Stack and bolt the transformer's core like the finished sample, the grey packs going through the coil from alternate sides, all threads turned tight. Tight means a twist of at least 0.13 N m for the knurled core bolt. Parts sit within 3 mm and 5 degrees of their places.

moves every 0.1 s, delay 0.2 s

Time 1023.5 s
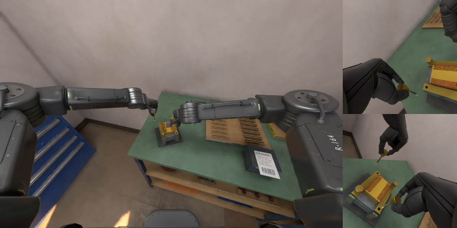C546 R505614344501600504474497597005t512528604i513552605m506538553r492536547l481535543e584554304 L476614362499600504457503410006t513474604i513450605m506462553r492464547l481465542e405546301 E500546

Rt501506498
hold
hold
Lt502485495
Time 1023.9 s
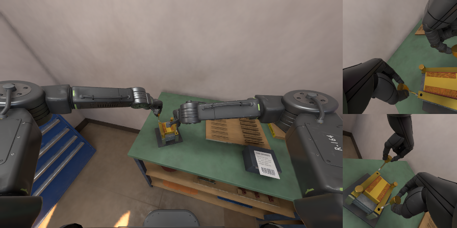C546 R505614344501600504474496597006t513526604i513552605m506538554r491536548l482535544e584554304 L481614362500600504450503413006t513474604i513450605m506462553r492464547l481465542e407546302 E500546

hold
hold
hold
R500498499 L500498497
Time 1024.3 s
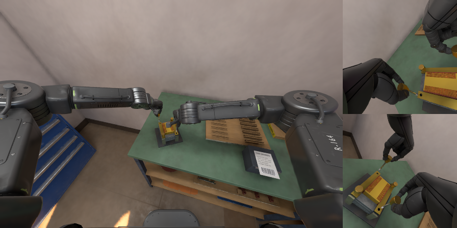C546 R505614344501600504474496597006t513526604i513552605m506538554r491536548l482534544e584554304 L481614362501600504450503413005t513474604i513450605m506462553r492464547l481465542e408546302 E500546

hold
hold
hold
hold
R500501499 L500501499
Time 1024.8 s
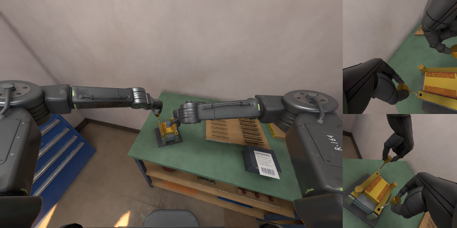C546 R505614344501600504474496597006t513526604i513552605m506538554r491536548l482534544e584554304 L481614361501600504450503413005t513474604i513450605m506462553r492464547l481465542e407546302 E500546

R500503498 L501503499500501500500
R501505498 L502505499
R501506498 L503505499
R501506499 L503506500500500501500
R501506499 L502506499
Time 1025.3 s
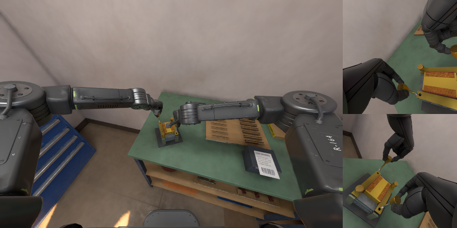C546 R505615344501600504474496597006t513526604i513552605m506538554r491536548l482534544e584555304 L481615361501600503449503414005t513474604i513450605m506462553r492464547l481465542e408547302 E500546

R500505499 L501506499
R500505499 L501505499
R500504499 L500505499
R500504499 L500504499
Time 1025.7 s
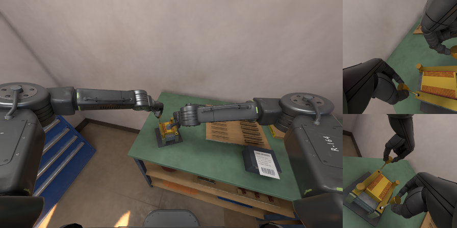C546 R505617344501600504474496597006t513526604i513552605m506538554r491536548l482534544e584556304 L482617361500600503449503414005t513474604i513450605m506462553r492464547l481465542e408548303 E500546

R500504498 L500504499
R500505498 L500504498
R500505498 L501505498
R500506499 L500505498
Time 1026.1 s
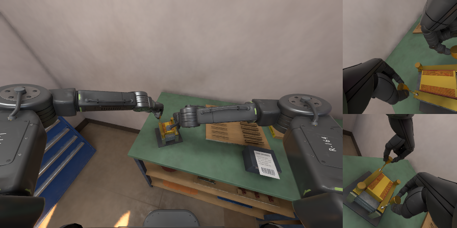C546 R505619344501600504474496597006t513526604i513552605m506538554r491536548l482534544e584557304 L482619362500600503449503414005t513474604i513450605m506462553r492464547l481465542e409549303 E500546

R500506499 L500506499
R500506499 L500506499
R500506499 L501507498
R500506499 L501506498
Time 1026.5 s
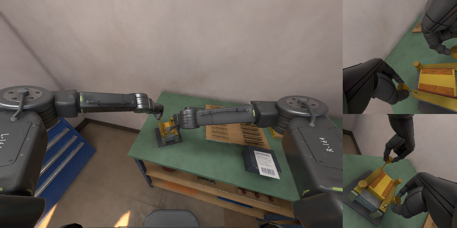C546 R505621344501600504474497597006t513526604i513552605m506538554r491536548l482534544e584559304 L482621361500600503449503414005t513474604i513450605m506462553r492464547l481465542e409550303 E500546

R500507498 L500506498
R500507498 L500506499
R500506498 L500507499
R501506499 L500507499e504502502
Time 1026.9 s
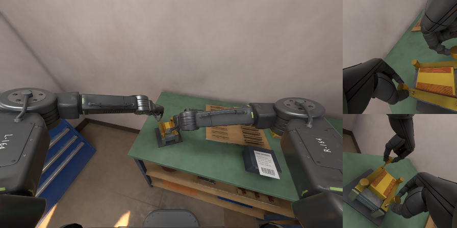C546 R505623343501600504474496597006t513526604i513552605m506538554r491536548l482534544e583560304 L482623361500600503449503414005t513474604i513450605m506462553r492464547l481465542e409552303 E500546

R501506499 L500506499
R501506499e497502501 L500506499
R500506499e498501501 L500506498
R500506499 L500507498
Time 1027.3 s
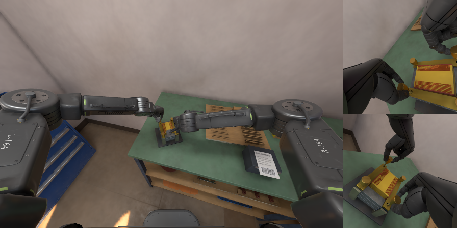C546 R505625343501600504474496597006t513526604i513552605m506538554r491536548l482534544e583562304 L482626361500600503449503414005t513474604i513450605m506462553r492464547l481465542e410553304 E500546

R500507499 L500506498
R500506499 L500506499
R500506499 L500506499
R500506499 L500506499
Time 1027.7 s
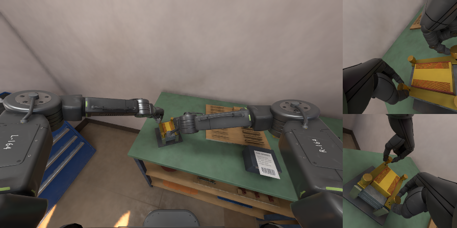C546 R505628344501600504474496597006t513526604i513552605m506538554r491536548l482534544e583562304 L482628361500600503449503414005t513474604i513450605m506462553r492464547l481465542e410554304 E500546

R500505498 L500505498
hold
Rt500507498i501493498 L500501498
Rt501508498i502491497
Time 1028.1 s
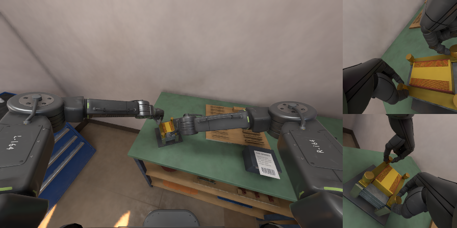C546 R505630344501600504474496597006t513527604i513553605m506538554r491536548l482534544e582564304 L482630361500600503449503414005t513474604i513450605m506462553r492464547l481465542e411555304 E500546

Rt501509498i502489497l500501499
Rt501511497i502488496m500500499r500500499
Rt502512497i502487496 L500499499
hold
hold
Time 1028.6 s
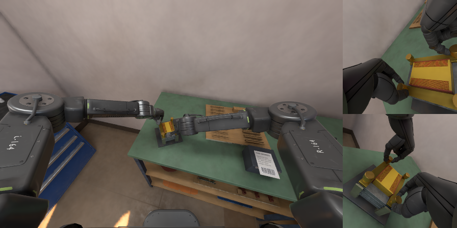C546 R505630344501600504474496597005t512528604i513553605m506538553r491536547l482535543e582564304 L482630361500600503449503414005t513473604i513449605m506462553r492464547l481465542e410556304 E500546

hold
Rt501510497i501488496 Lt501488496i502513495
Rt500504499i500495499 Lt501495499i501505499
Rt500499500i501500500 Lt500501500i500499500
Rt500499500i500501500 Lt500501500i500499500
Rt500498500i500502500 Lt500502500i500499500
Rt500498500i500502500 Lt500502500i500498500
Rt500496500i500504500 Lt500504500i500495500
Rt500495500m500500501r500499501l500499501 Lt500505500i500494500m500500503r500502502l500500502
Rt500495500i500501500m500499505r500499504l500500502 Lt500503500m500501505r500502505l501503504
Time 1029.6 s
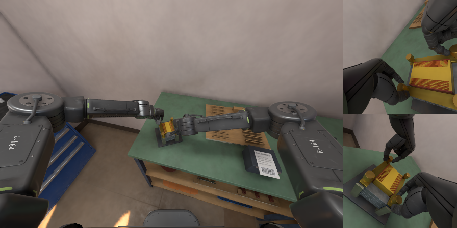C546 R505630343501600504474496597008t512526604i513556605m506538553r491536547l482535543e582564304 L482630361500600503449503414008t513476604i513447606m506462553r492464547l481465542e411555304 E500546

Rr500499503l500499503 Lm500500505r500501504l500501504
Ri499500500m499500505r500499506l501498503 Lm500500505r500500506l501502504
R500494499i500501500m499500505l501498504 L500495499m500500505r500500504
R501487499m500500502 L500488498m500501503r500500504l501501502
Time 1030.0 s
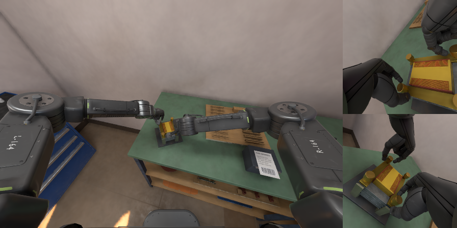C546 R505630343501600504474496597014t512520604i513558605m506537557r491535550l481535545e582564304 L482630361500600503449503414015t513480604i513441606m506463557r492466551l482467546e411555304 E500546

R506478501m500500502r500500502l500500503 L495479497m500500502
R512472502m500500502 L488473495l500500501
R520473504 L480473493l500500501
R525476506 L475477492
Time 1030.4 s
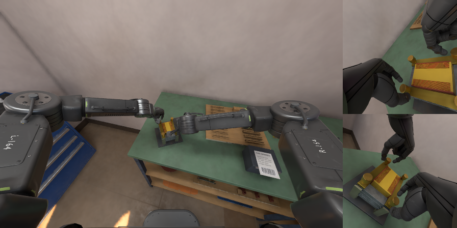C546 R505628343501600504474496597015t512520604i513559605m505537560r492534554l482533549e583562304 L481628361500600503450503414015t513480604i513441606m506463562r492466555l482468548e410554304 E500546

R524483505e519486490 L476483492
R520487505 L481488493
R513493502 L488492495
hold
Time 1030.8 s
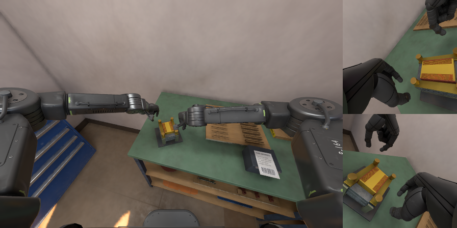C546 R512619345501600504474496597016t512520604i513559605m505537562r492534555l482533550e590557301 L475620360500600504449503414016t513480604i513441606m506463562r492466556l482468549e402549299 E500546

hold
hold
hold
Lt508497501i500494500m499500502
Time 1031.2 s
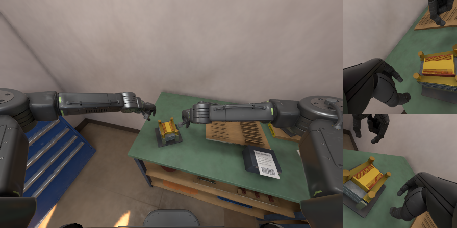C546 R516617346501600504474496597016t512520604i513559605m505537562r492534555l482533550e593555299 L471617358500600503449503414016t513480604i513441606m506463562r492466556l482468549e400548297 E500546

Lt530482495i500474498m499497520r500502508l500500504
Lt542466483i502455488m497466542r497485536l498497520
Lt534452469i506453481m498421529r493443543l491472537
Lt506448462i507468482m499417505r494416518l487440526
Lt490463472i507485489m502445485r496430493l486437505
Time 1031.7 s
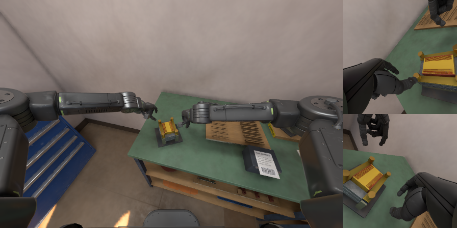C546 R516617346501600504474496597016t512520604i513559605m505537562r492534555l482533550e593555299 L471617358500600503449503414018t550458596i514407601m502448597r491463580l480468563e400548297 E500546

Lt491482486i505492493m501479486r500466484l490460489
Lt493495497i503498499m501496497r500490492l497485490
Lt497504506i502506505m501531515r501511507l499498498
Lt492511512i502517514m501577506r503556514l503527511
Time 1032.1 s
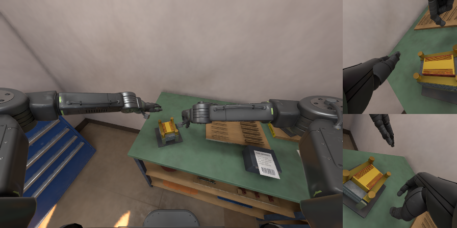C546 R516617346501600504474496597016t512520604i513559605m505537562r492534555l482533550e593555299 L471617358500600503449503414023t550415563i522382584m503375590r485383587l468403578e400548297 E500546

Lt486516514i502517513m501586468r506583486l511561499
Lt482515510i501514509m500556451r505567456l513563472
Lt487509504i500510505r503531451l505539460
Lt493502500l504510472
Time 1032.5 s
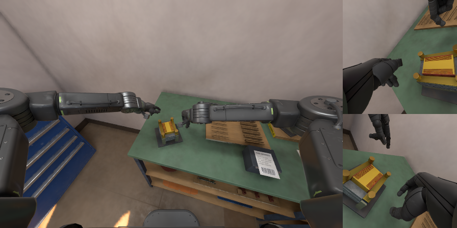C546 R516617346501600504474496597016t512520604i513559605m505537562r492534555l482533550e593555299 L471617358500600503449503414000t541424575i524396596m504450595r488438599l476431588e400548297 E500546

Lt498502500i500505502m500500494l503499488
Lt500503501r500500497
Rt508504500i500506500m500500503
Rt531518495i500527498m499503519r500498509l500500502 Lt500502501
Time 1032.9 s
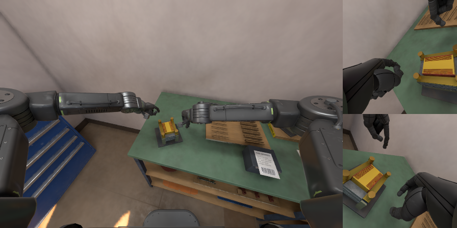C546 R516617346501600504474496597016t512520604i513559605m505537562r492534555l482533550e593555299 L471617358500600503449503414000t528431578i524406601m504467557r491469551l481470548e400548297 E500546

Rt543535483i504545489m497534541r498516537l498503521
Rt535548470i506547482m498579529r495557543l491528537
Rt506552462i507532482m499584505r494584518l487561525
Ri506515488m501556485r496569493l487564503
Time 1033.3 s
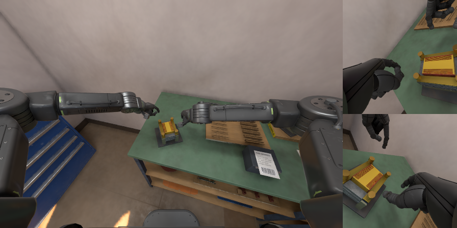C546 R516617346501600504474496597016t541535601i513585604m504541585r491532569l480531556e593555299 L471617358500600503449503414000t528435580i524408602m504467554r491469549l481469546e400548297 E500546

Rt494515487l490540488
Rt497502499i503501499r500510492
Rt497495507i502493506m500470515r500490507l499501498
Rt490489513i502484512m500425505r503444513l503473512
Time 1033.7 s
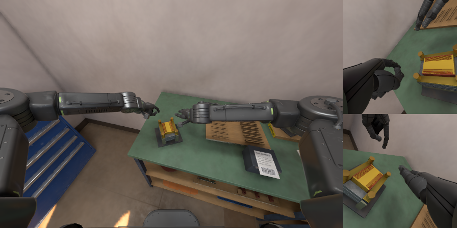C546 R516617346501600504474496597023t551584564i521617586m503624591r486615588l468597578e593555299 L471617358500600503449503414000t528435580i524408602m504467554r491469549l481469546e400548297 E500546

Rt483485513i502482513m501414469r506417486l511439500
Rt480487508i501486509m501443452r506431457l513437473
Rt486492503i501493504m501482459r503470451l504461460
Ri500493503l503491471
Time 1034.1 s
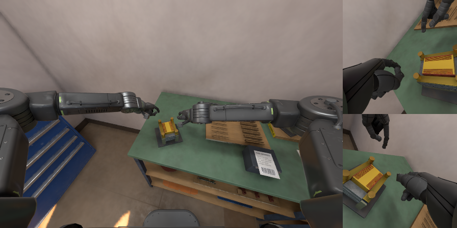C546 R516617346501600504474496597000t542574577i524603596m504551595r488562599l477570587e593555299 L471617358500600503449503414000t528435580i524408602m504467554r491469549l481469546e400548297 E500546

Rm500501494l503500491
Rt500499500l502501496
R500499499499501501500t500499500m500500499 L500499499499499499500
R500499499497502503500l501500498 L500499500498497498500e503498502
